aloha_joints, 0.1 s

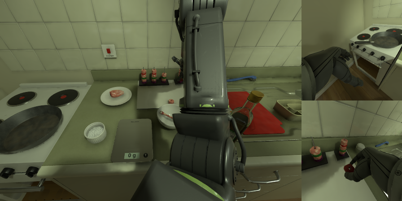R joints 155 36 117 97 -33 -2 -100, 290 -733 123, 39 -9 -92, -24 -97 -1, 15, tips 12 19 104, 12 58 105, 6 37 53, -8 34 49, -18 34 44. L joints 113 89 -96 125 87 -60 59, 459 294 211, 9 -46 -88, -98 -18 0, 72, tips 13 3 104, 18 -82 105, 4 -82 105, -11 -82 102, -23 -83 89. Torso joints 748. Base. Head -58 40. Camera 97 -73 498, 41 -65 -64, -85 -53 0
[1.974, 1.555, -1.681, 2.183, 1.523, -1.042, 1.032, 0.90, 0.013, 0.003, 0.104, 0.018, -0.082, 0.105, 0.004, -0.082, 0.105, -0.011, -0.082, 0.102, -0.023, -0.083, 0.089, 2.703, 0.635, 2.036, 1.692, -0.580, -0.040, -1.746, 0.19, 0.012, 0.019, 0.104, 0.012, 0.058, 0.105, 0.006, 0.037, 0.053, -0.008, 0.034, 0.049, -0.018, 0.034, 0.044, 0.748, 0.000, 0.000, 0.000, -1.011, 0.696]

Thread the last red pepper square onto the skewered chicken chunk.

[1.974, 1.555, -1.681, 2.183, 1.523, -1.042, 1.032, 0.90, 0.013, 0.003, 0.104, 0.018, -0.082, 0.105, 0.004, -0.083, 0.105, -0.011, -0.082, 0.102, -0.023, -0.083, 0.089, 2.677, 0.685, 2.178, 1.445, -0.586, 0.186, -1.746, 0.01, 0.013, 0.030, 0.101, 0.014, 0.046, 0.102, 0.006, 0.038, 0.053, -0.008, 0.035, 0.048, -0.018, 0.034, 0.043, 0.748, 0.000, 0.000, 0.000, -1.009, 0.697]
